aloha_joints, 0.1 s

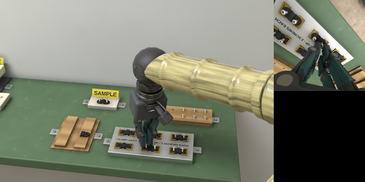R joints 109 30 68 98 -78 -67 22, 789 -27 846, 12 12 -99, -67 74 1, 7. Torso joints 496. Camera -6 -358 1533, 77 34 -54, 41 -91 0
[1.904, 0.527, 1.180, 1.713, -1.370, -1.161, 0.382, 0.06, 0.496]

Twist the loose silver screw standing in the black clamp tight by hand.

[1.876, 0.538, 1.214, 1.703, -1.343, -1.176, 0.108, 0.11, 0.496]
